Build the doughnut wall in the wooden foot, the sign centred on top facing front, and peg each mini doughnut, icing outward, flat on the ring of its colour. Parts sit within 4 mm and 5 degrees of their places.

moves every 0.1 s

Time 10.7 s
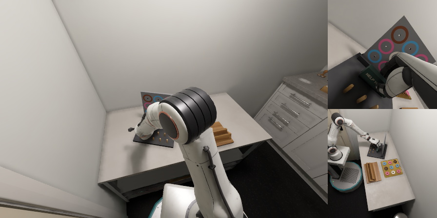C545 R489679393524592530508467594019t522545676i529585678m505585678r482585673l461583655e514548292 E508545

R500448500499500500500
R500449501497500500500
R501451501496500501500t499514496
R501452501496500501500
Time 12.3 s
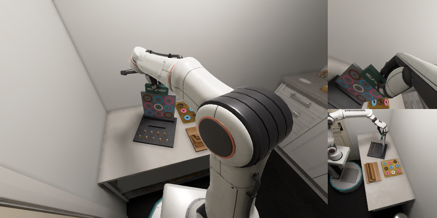C545 R491609410521597513509485598019t522545676i529585678m505585678r482585673l461583655e531537277 E508545

R504509513t498514496
R503510505
R502508501
hold
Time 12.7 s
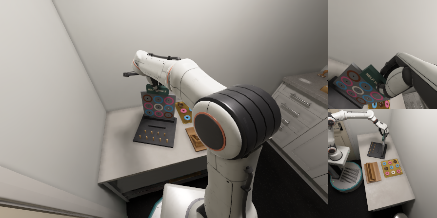C545 R492613412521597513509484598019t522545676i529585678m505585678r482585673l461583655e530538280 E508545

hold
hold
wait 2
R502499501501499499500
R502498504502499498500
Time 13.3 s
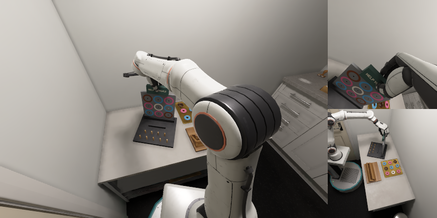C545 R492613413522597514508484598019t522545676i529585678m505585678r482585673l461583655e530538280 E508545

R503498505503499498500
R503498505503499499500
R503499503502499499500
R501501500501500499500
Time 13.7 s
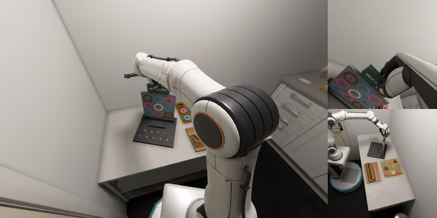C545 R493613416524595518506480598019t522545676i529585678m505585678r482585673l461583655e529539281 E508545

R500502498500500499500
hold
R501501499
R501502499
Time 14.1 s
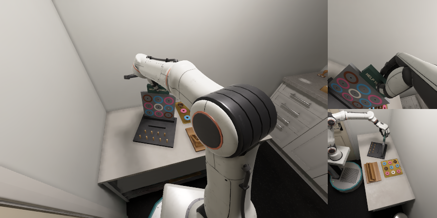C545 R493614415524595518506480598019t522545676i529585678m505585678r482585673l461583655e529539281 E508545

R502503498
R502503498500500501500
R502505498500500502500
R502507498500500502500
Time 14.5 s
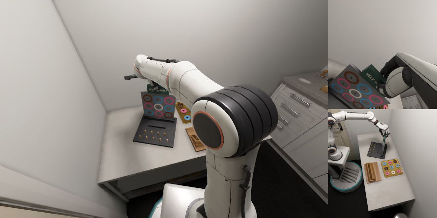C545 R493615415523596518506480598018t521546676i529586678m505585678r482585673l461583655e529539281 E508545

R502509498
R502511499
R502511499
R502509499
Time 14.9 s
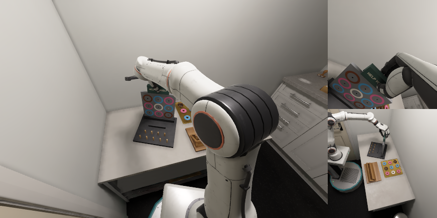C545 R493616415522596519506480598018t520546676i529586678m505585678r482585673l461583655e529539281 E508545

hold
hold
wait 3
R503503499
R503500499t502512497i500491497m501495497
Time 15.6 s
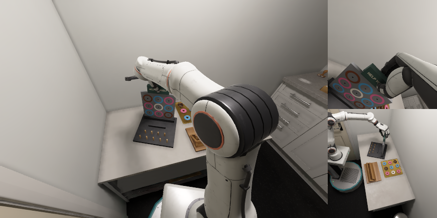C545 R493616415522596518506480598018t520546676i529586678m505585678r482585673l461583655e529539281 E508545

R502498499
R502496498
hold
R501497499
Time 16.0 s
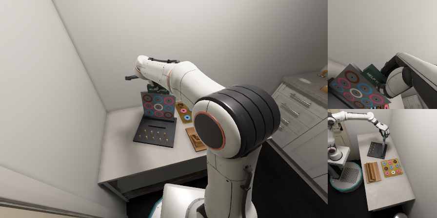C545 R493616415522596518506480598018t520545676i530585678m506584677r482584672l461583655e530538281 E508545

hold
hold
hold
R501498499499501501500t502514496m500497499
R500497499497501501500
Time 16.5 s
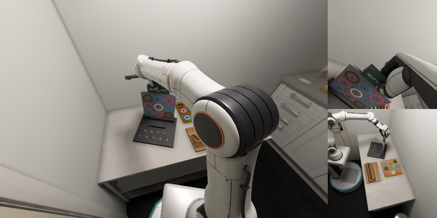C545 R493615415522596517507481598018t520545676i530585678m506585677r482584672l461583655e529539281 E508545

R501496499496501501500
R501496499496501501500
R501496500497501501500
R501497500497501501500
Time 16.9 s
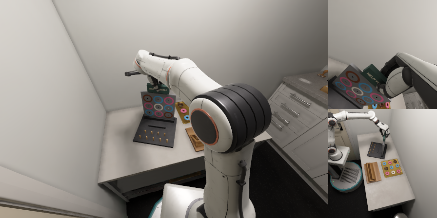C545 R493614415521597511509487599018t520545676i530585678m506585677r482584672l461583655e529539283 E508545

R501499499498500500500
R501501499499500499500
R501501499t503514496
R501501499
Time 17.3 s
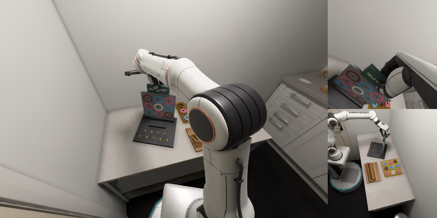C545 R493615415522597509509489599018t521545676i530585678m506585677r482584672l461583655e528540284 E508545

R501501498
R501501498
R501501499
R501502499501500501500
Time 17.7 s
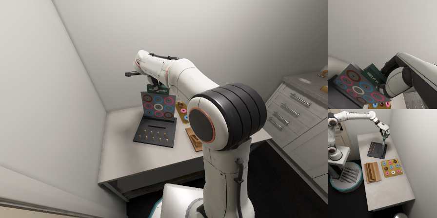C545 R493616415521597510509488599018t521545676i530585678m506585677r482584672l461583655e528540284 E508545

R502504498501500502500
R502506497500500502500
R502508498
R501510499
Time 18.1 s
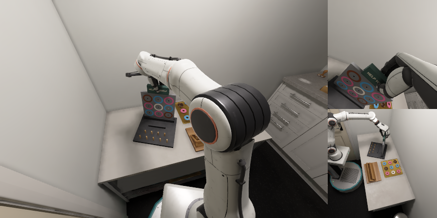C545 R493617415519598511509488599018t521546676i530586678m506585677r482584672l461583655e529540284 E508545

R501511499
R501509499
hold
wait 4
R501503498
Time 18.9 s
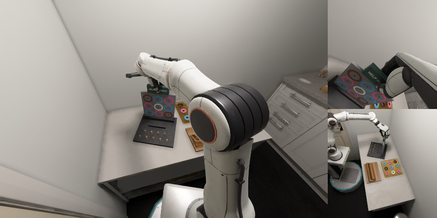C545 R493618415519598510509488599018t521546676i530586678m506585677r482584672l460584655e529540284 E508545

R501500498
R501498499
R502496499
R502496499
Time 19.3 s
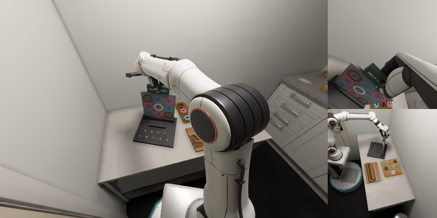C545 R493617415520598510509488599018t522546676i530586678m506585677r482584672l461583655e529540284 E508545

hold
hold
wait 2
R501496499499499500500
R501494499497498500500
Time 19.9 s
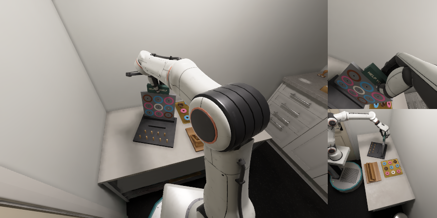C545 R493616415519598509508489599018t522546676i530586678m506585677r482584672l461583655e529540284 E508545

R501496499
R501500499499499499500
R500501499500500499500
R500501499
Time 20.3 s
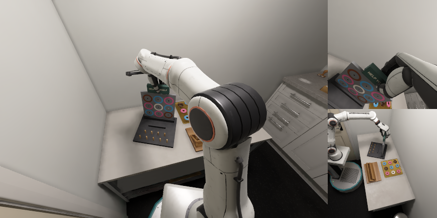C545 R493617415520598507507491599018t522546676i530586678m506585677r482584672l461583655e528540285 E508545

R501501498
R501501498
R501501499
R501503499500500501500
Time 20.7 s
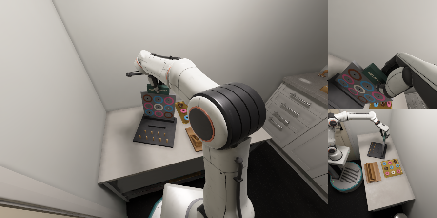C545 R493618415520598507507491599018t522546676i530586678m506585677r482584672l461583655e528540285 E508545

R502504498500500502500
R502504498501500502500
R501504498
R501504499
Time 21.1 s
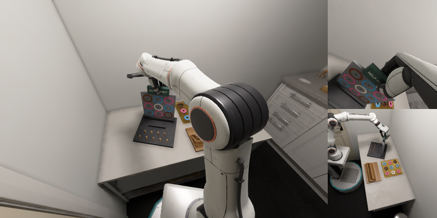C545 R493620415518598508508491599018t522546676i530586678m506585677r482584672l461583655e529540285 E508545

R501503499
R501502498
R501500498
hold
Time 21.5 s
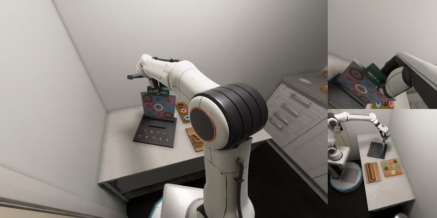C545 R493622415518598508508491599018t522546676i530586678m506585678r482584672l461583655e529540285 E508545

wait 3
R501499499t501506499i500495499m500498500
Rt500501500i500499500m500499500r500499500
Rt500499500i500501500m500501500r500501500l500501500
Rt500499500i500502500m500502500r500502500l500502500
Rt500498500i500502500m500503500r500503500l500503500
Rt500498500i500503500m500503500r500504500l500504500
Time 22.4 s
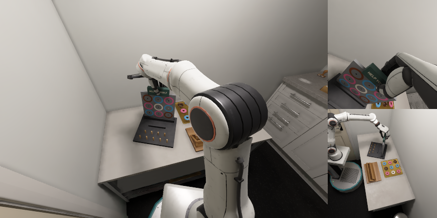C545 R493622415518598508508491599024t522543676i530589678m506588678r482586672l460586655e529540285 E508545

Rt500492500i500509500m500509500r500512500l501511500
Rt500488500i500513500m500514500r500513500l500517500
Rr500512500l500516500
hold
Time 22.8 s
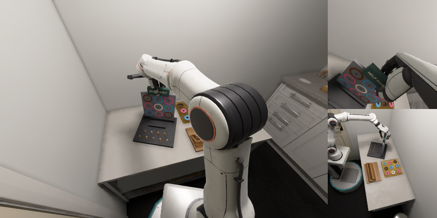C545 R493622415518598508508491599048t521532676i530601678m506601678r482601673l461604655e529540285 E508545

hold
hold
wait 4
R501492498
R501479498
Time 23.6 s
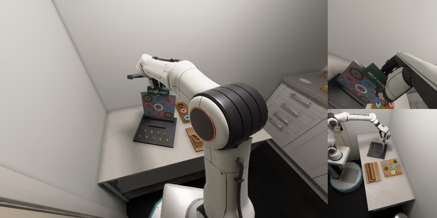C545 R493621415518598508508491599050t521531676i530602678m506602678r482603673l461606655e529540285 E508545

R506467498498500502500
R514464497495501504500
R524472496492501506500
R531483495490501509500
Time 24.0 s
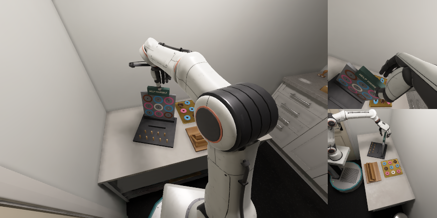C545 R498608414513599501509498600050t521531676i530602678m506602678r482603673l461606655e532539284 E508545

R534492495490501510500
R535495494491500511500
R534495494492499512500
R536495494492499513500
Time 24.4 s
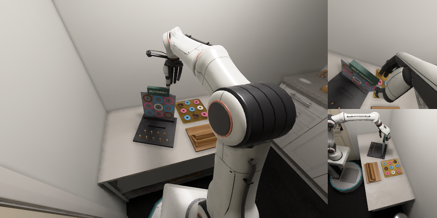C545 R511606411497599487508513599050t521531676i530602678m506602678r482603673l461606655e538539284 E508545

R535495493493499513500
R535496493495499514500
R534497493496498514500
R533500493496498515500
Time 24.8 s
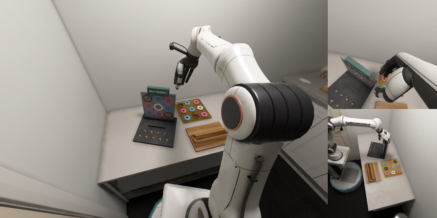C545 R525604408477595478502522597050t521531676i530602678m506602678r482603673l461606655e544539285 E508545

R529503494497497516500
R527507494499497517500
R524510495500497517500
R521513496500497517500
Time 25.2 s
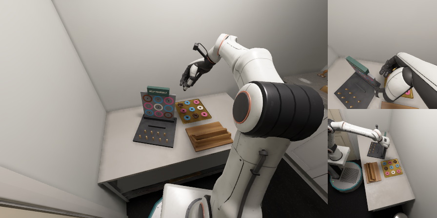C545 R535606406455586475491524597050t521531676i530602678m506602678r482603673l461606655e551540288 E508545

R517516497501498518500
R514518497502498518500
R512521497502499519500
R509524499502500519500
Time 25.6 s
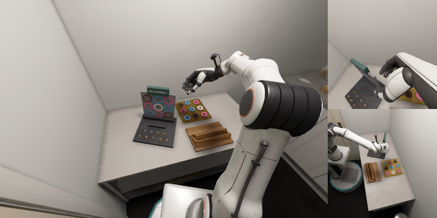C545 R539613405435571475482518597050t521531676i530602678m506602678r482603673l461606655e558544293 E508545

R506527499502500518500
R503528499503501518500
R502529499504503518500
R502529499504504518500
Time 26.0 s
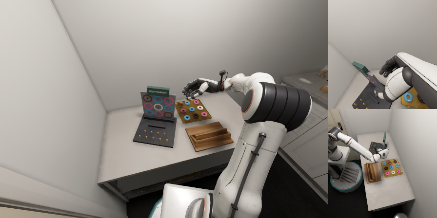C545 R540625405417552479480507598050t521531676i530602678m506602678r482603673l461606655e565549300 E508545

R502530499504505517500
R501531499504507517500
R500531498504509516500
R500531497504510515500
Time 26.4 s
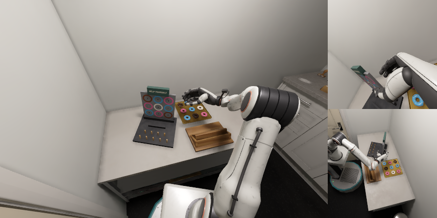C545 R540636406405531490489497599050t521531676i530602678m506602678r482603673l461606655e571557307 E508545

R499531497504512514500
R499531498504513512500
R496530498504513509500
R491527499503511507500
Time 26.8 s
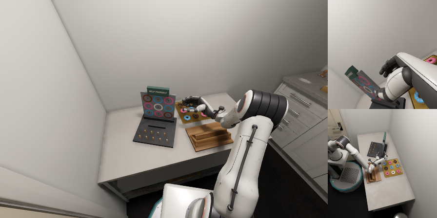C545 R539649406401513510509489599050t521531676i530602678m506602678r482603673l461606655e574564314 E508545

R487520500502507504500
R485514501
R486508501500501500500
R489505500
